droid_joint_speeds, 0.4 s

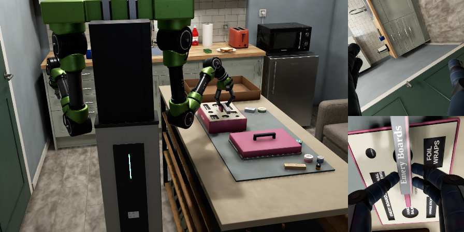R joints 43 0 131 -28 -99 -147, 320 -512 144, 0 0 -100, -4 100 0, 15, tips 0 -17 145, 12 15 147, -12 15 147. L joints 26 -3 142 0 -109 -48, 499 350 247, 89 -10 -45, -36 45 -82, 126, tips 0 75 145, 12 -74 147, -12 -74 147. Torso joints 688. Base. Camera -1467 -47 827, 92 -10 -38, -11 -99 -2

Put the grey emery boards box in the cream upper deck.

[-0.21, 0.56, -0.77, -0.09, 0.09, 0.22, 1.00, 0.000, 0.000, 0.000, 0.000, 0.000, 0.000, 0.000, 0.000, 0.000, 0.00, 0.00, 0.00, 0.00, 0.00, 0.00, 0.00, 0.000, 0.000, 0.000, 0.000, 0.000, 0.000, 0.000, 0.000, 0.000, 0.000, 0.000, 0.000, 0.000]
